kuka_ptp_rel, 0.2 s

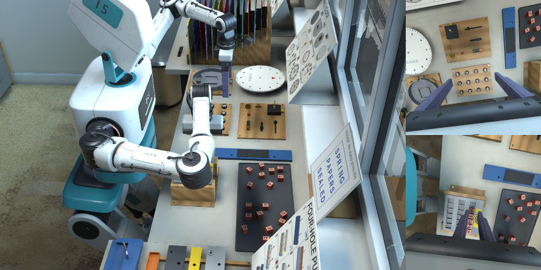R joints 93 21 -82 117 -83 97 6, 330 -32 876, 0 0 -100, 100 3 0, 25. L joints 141 65 -125 115 113 -93 44, 380 320 947, 0 0 -100, 0 -100 0, 128. Torso joints 251. Base. Camera 518 -1254 1958, -12 77 -62, 99 12 -5

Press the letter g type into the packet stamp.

R: PTP_REL {A1 -0.53, A2 5.28, A3 0.55, A4 -1.85, A5 -0.50, A6 0.93, A7 -10.30}
R: GRIP(28.0)
